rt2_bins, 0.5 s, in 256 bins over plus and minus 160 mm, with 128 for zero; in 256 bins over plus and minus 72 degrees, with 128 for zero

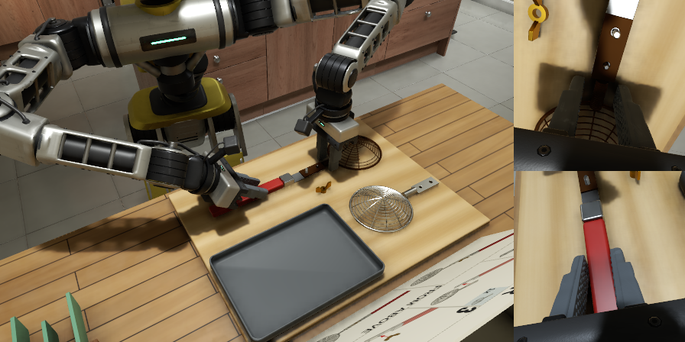R 408 99 892, -15 75 -64, 98 21 1, 23. L 372 268 887, 0 0 -100, -97 -22 0, 30. Base. Camera 952 -34 1468, -71 18 -69, 29 96 -5

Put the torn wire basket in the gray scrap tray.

0 128 128 128 128 128 128 254 128 128 127 128 128 128 252 128 128 128
